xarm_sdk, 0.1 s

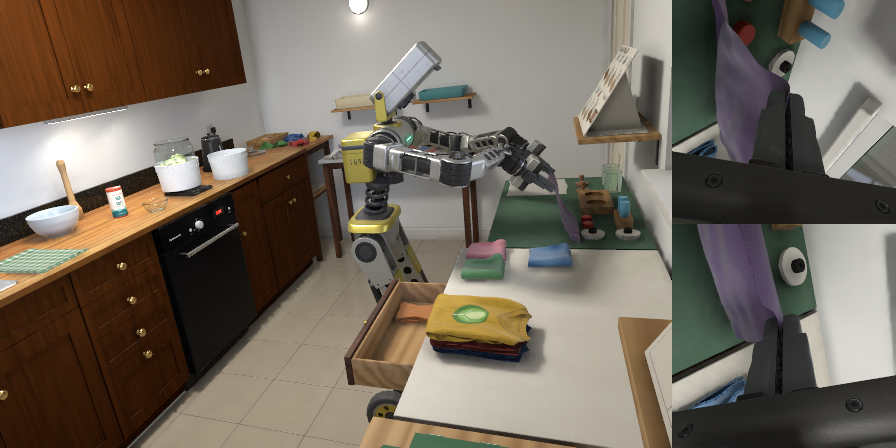R 583 -51 995, 75 19 -63, 64 -4 76, 2. L 596 165 994, 71 -34 -62, 64 -4 76, 2. Base. Camera 478 -1814 1501, -34 89 -31, 94 31 -14
right.set_servo_cartesian([582.8, -51.3, 994.8, 129.4, -9.0, 97.1])
right.set_gripper_position(14)
left.set_servo_cartesian([595.9, 165.0, 994.0, 128.9, 10.9, 73.5])
left.set_gripper_position(13)
base.move(0.0, 0.0, 0.0)

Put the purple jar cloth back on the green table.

right.set_servo_cartesian([565.3, -52.0, 985.2, 130.1, -8.6, 96.2])
right.set_gripper_position(1)
left.set_servo_cartesian([578.1, 167.9, 985.0, 130.0, 10.7, 73.7])
left.set_gripper_position(2)
